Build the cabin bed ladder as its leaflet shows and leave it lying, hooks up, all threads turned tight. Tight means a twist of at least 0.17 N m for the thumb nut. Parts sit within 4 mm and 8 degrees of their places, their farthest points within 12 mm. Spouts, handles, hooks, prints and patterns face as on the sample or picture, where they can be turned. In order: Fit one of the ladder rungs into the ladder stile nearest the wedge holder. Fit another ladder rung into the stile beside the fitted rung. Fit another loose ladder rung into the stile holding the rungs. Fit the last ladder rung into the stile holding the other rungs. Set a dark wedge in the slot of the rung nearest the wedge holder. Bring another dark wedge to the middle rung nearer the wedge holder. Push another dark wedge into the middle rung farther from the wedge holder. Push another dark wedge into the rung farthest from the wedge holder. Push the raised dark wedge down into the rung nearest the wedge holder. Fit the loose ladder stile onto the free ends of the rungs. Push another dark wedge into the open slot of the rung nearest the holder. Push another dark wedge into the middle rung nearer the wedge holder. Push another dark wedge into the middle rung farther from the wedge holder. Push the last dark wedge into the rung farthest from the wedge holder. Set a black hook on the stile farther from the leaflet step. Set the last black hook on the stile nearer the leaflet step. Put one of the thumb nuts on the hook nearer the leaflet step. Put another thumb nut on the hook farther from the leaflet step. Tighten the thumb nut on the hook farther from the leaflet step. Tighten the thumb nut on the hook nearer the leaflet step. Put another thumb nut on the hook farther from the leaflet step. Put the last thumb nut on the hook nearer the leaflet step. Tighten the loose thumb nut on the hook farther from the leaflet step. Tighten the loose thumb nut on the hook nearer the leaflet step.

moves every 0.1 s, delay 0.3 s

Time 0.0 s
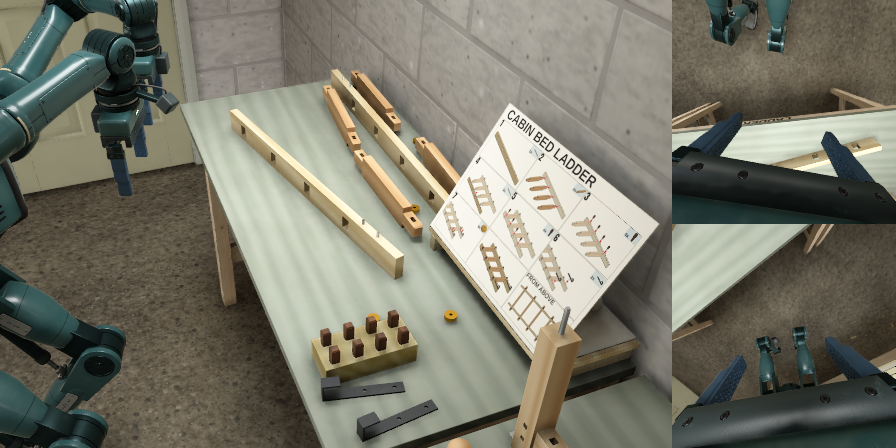C537 R414663496500600501502501400110e376623432 L403676575500600500499500600110e352634629

hold
B503500502
B511501506
B521503512
B532505518
B541506523
B549507528
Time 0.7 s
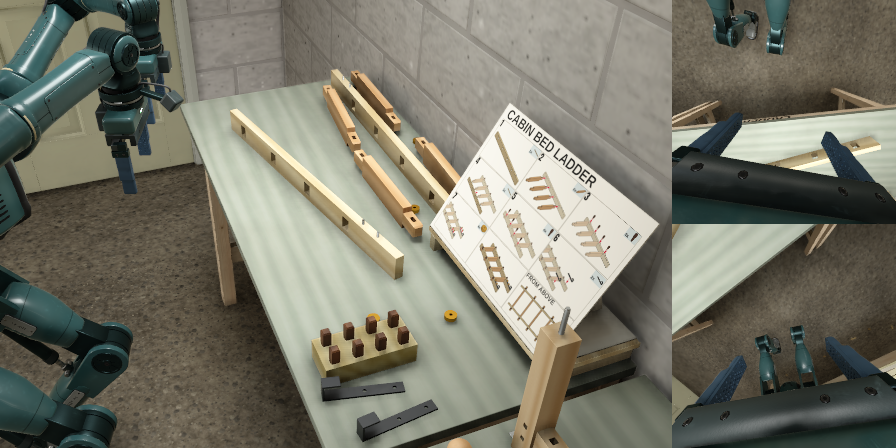C537 R417663497501600501503501400110e378623433 L405676576500600500498500600110e353634629

B556508531
B560509534
B563510536
B564510537
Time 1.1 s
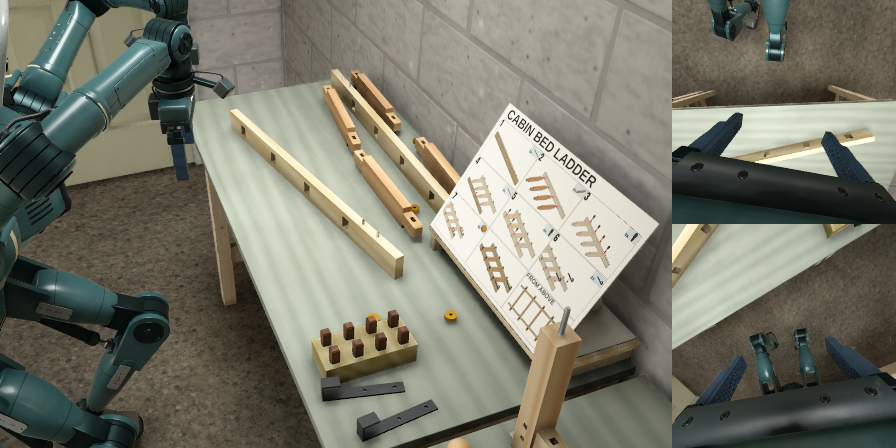C537 R437663509500600501511501401110e401623441 L419676587500600500490500600110e362634635

B564510537
B562510535
B557509533
B552508530
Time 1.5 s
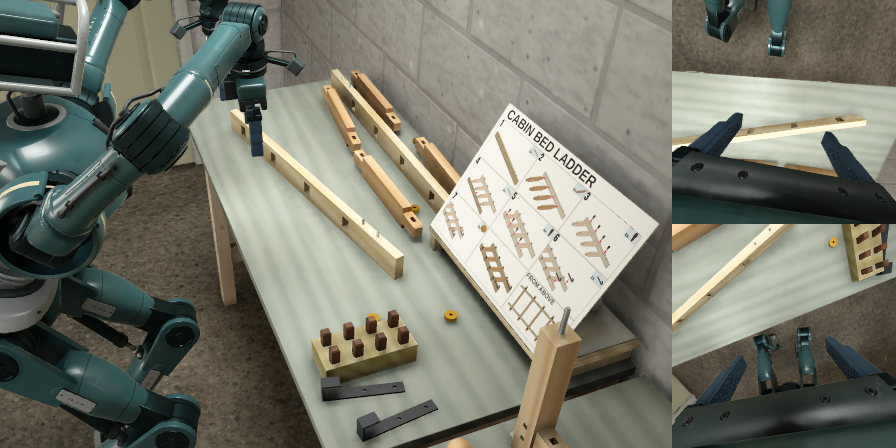C537 R465663529500600501522501402110e436623457 L439676604500600500479500598110e376634645

B545507526
B537505521
B527503515
B517502510
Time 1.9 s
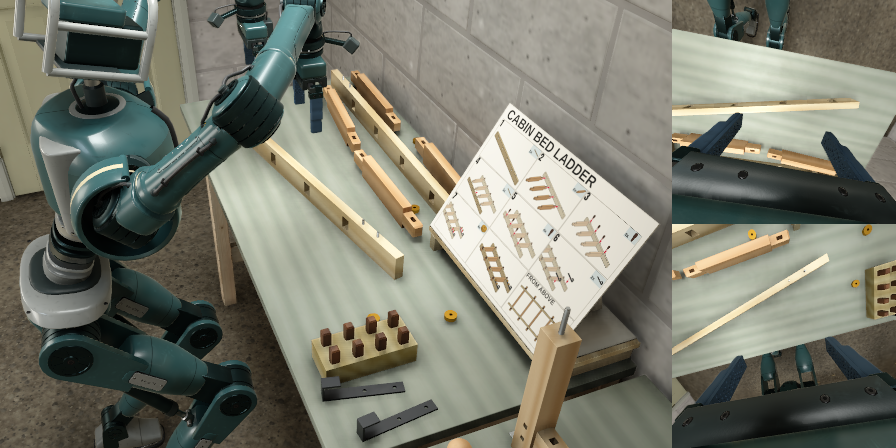C537 R488663549500600501531501405110e467623475 L454676621500600499470501595110e388634656

B507501505
hold
hold
hold
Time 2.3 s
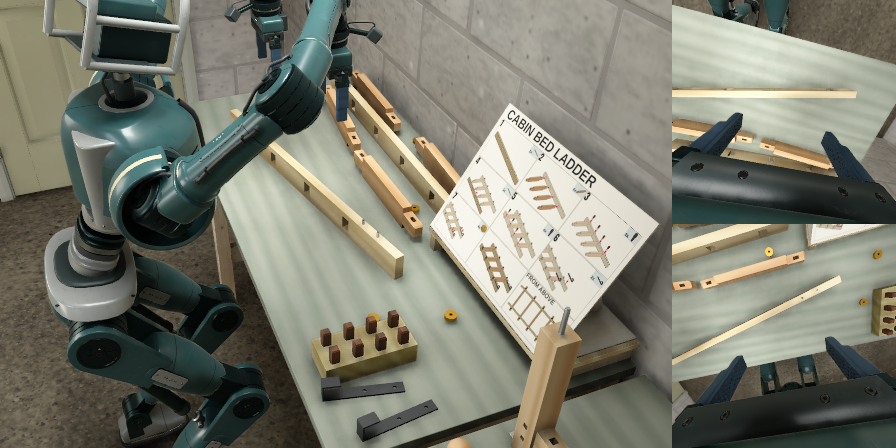C537 R497663558500600501536501407110e482623485 L460676629500600499465500594110e394634662

hold
hold
hold
hold
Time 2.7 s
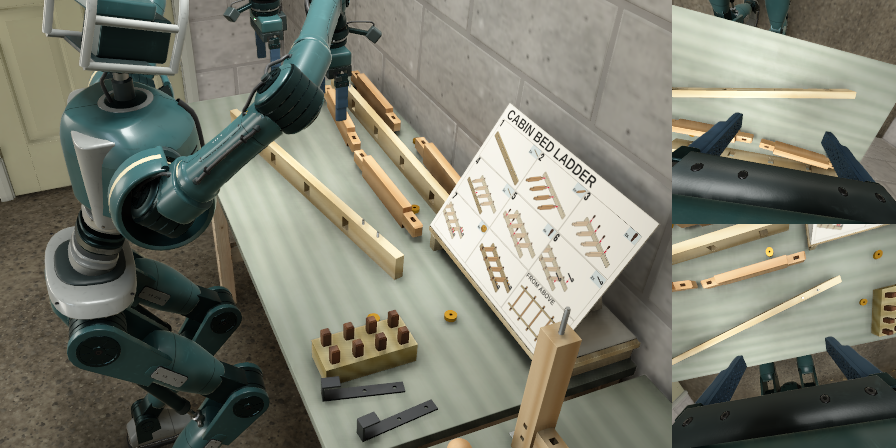C537 R497663558500600501536501407110e482623485 L460676629500600500465500594110e393634662

R500501502501500500500
R499502504502501501500
R498504507503503503500
R497506511505504504500
R496507514507504504500
R495508516508505505500
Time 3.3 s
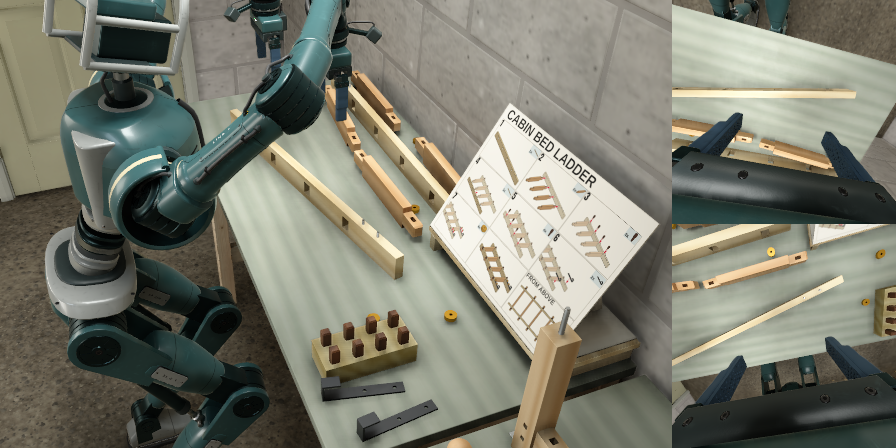C537 R497663559500600502535502406110e483623485 L460676629500600500465500594110e393634662

R494508519510507507500
R493508523511509509500e512515499
R491508525512510511500
R490507527513511513500
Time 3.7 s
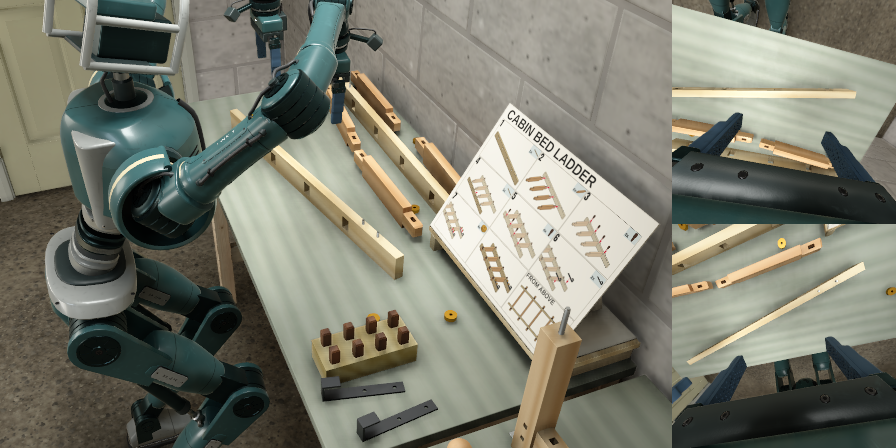C537 R494667566492599514526516405110e486627485 L460676629500600500465500594110e393634662

R490504528513513515500
R490502529514514517500e513521499
R490500530514516520500e514524498
R492496530514517523500e514525498
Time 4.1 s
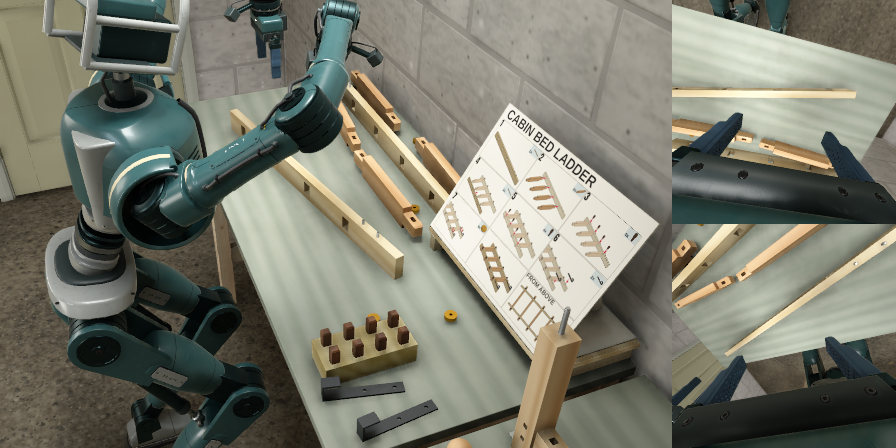C537 R490670577478591535506537407110e491634485 L460676629500600500465500594110e393634662

R494492530514518525500e513526497
R497489529514520528500e512528496
R501485527514521532500e511530495
R507482524513522535500e510532495
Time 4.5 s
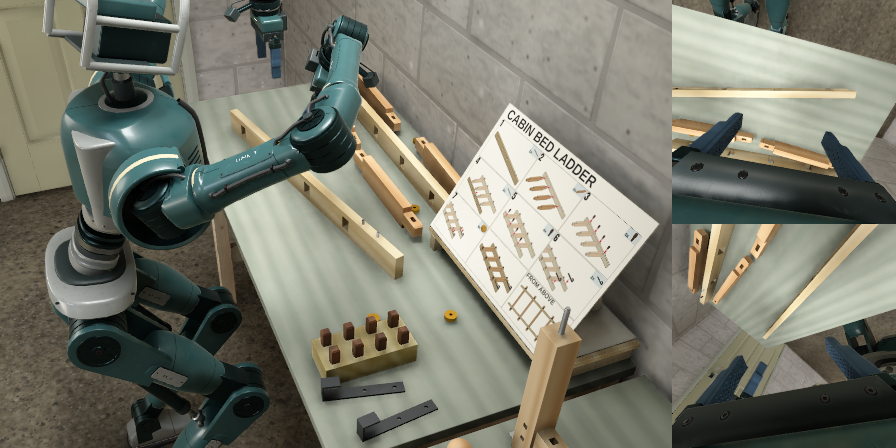C537 R487669589465575556474550417110e496642485 L460676629500600500465500594110e393634662

R513480521512522538500e509534496
R518477519513521543500e507532496
R524475516512519548500e505529497
R525477513508515547500e504523503
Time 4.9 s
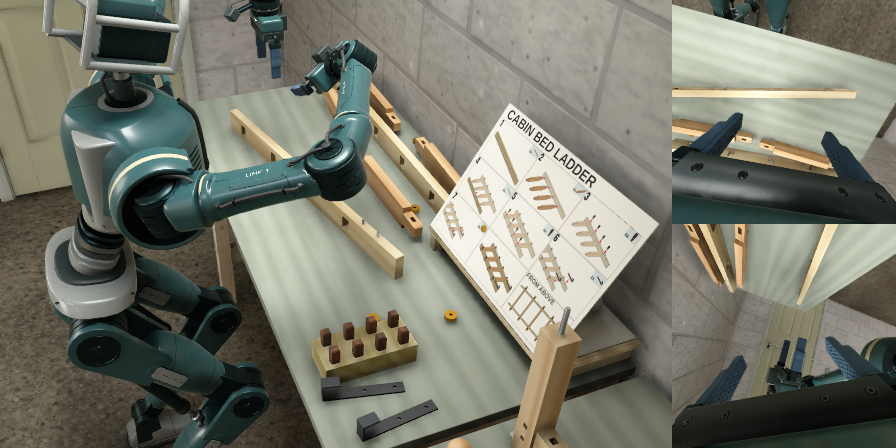C537 R488663601459542581428540443110e500655483 L460676629500600500465500594110e393634662

R522482511505510541500e502513504
R519486511504506536500e501506506
R519489512503505533500e501504509
R520492512502505533500e501503510
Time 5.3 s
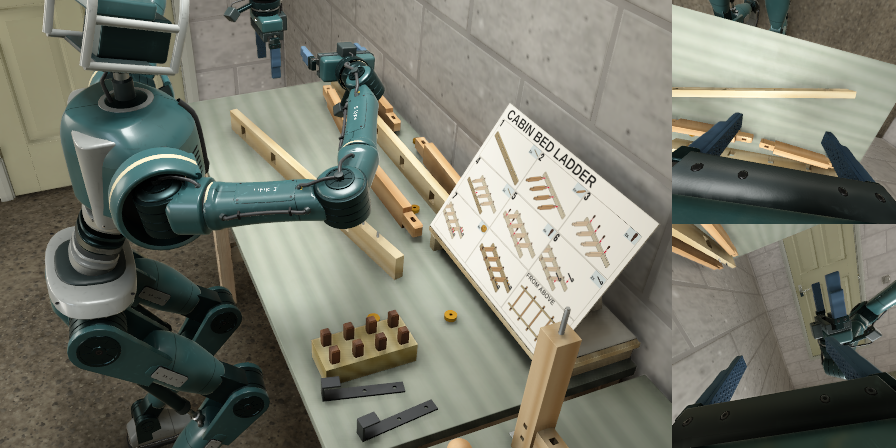C537 R497653608470501595406486470110e503667483 L460676629500600500465500594110e393634662

R523496512501505533500e501503511
R525501512500505534500e501503511
R526505511498505534500e500501508
R525509511497505534500e500502509
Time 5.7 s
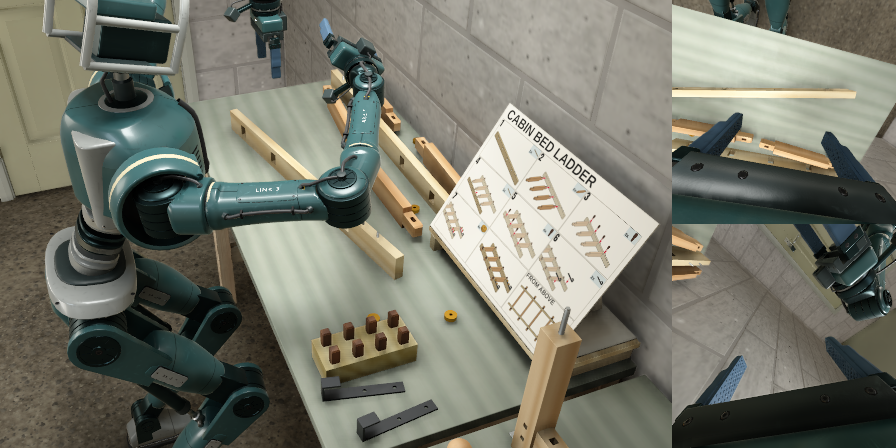C537 R506648613482484597424439476110e503669487 L460676629500600500465500594110e393634662

R524513511497505534500e500502510
R523518511497505534500e500503510
R520522511496505535500e500502511
R517525510495504535500
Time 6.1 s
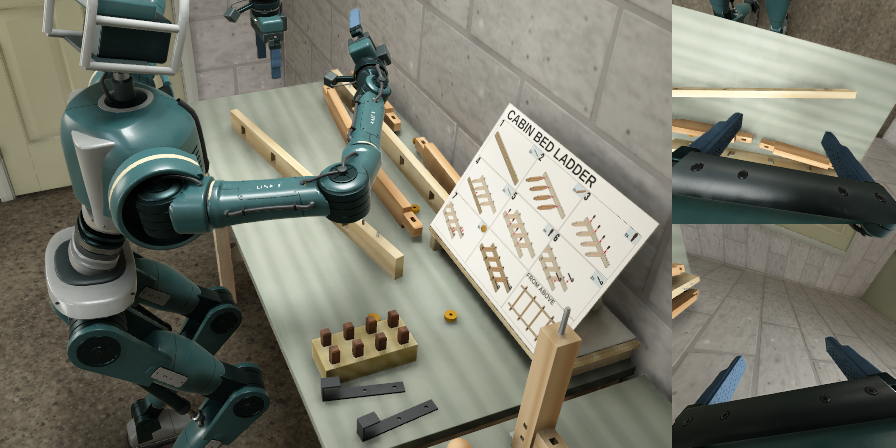C537 R518650618499481598464409482110e504669491 L460676629500600500465500594110e393634662

R513527510494503534500
R511529509494503534500
R506530509494502534500e499505510 Le500500500
R501530508494501533500e499505510
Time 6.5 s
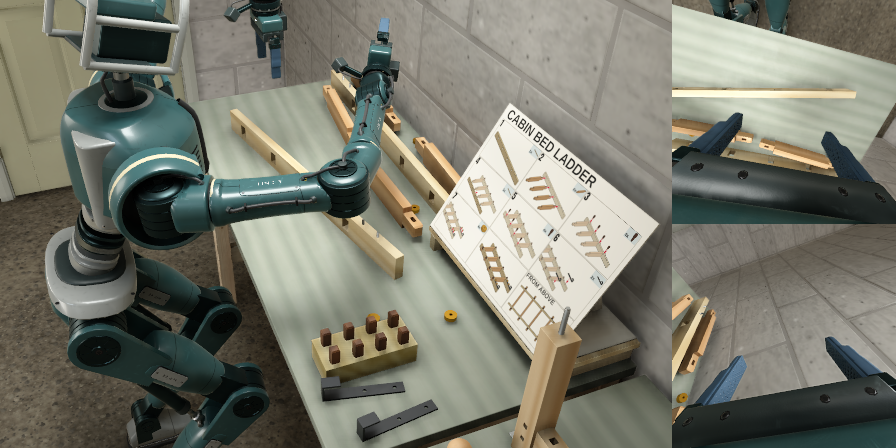C537 R527661623514493599521403490110e503670497 L460676629500600500465500594110e393634662

R498530508493501532500e499502511
R495534507489501532500e498499511
R494538503482500527500e498496514
R496536497477499518500
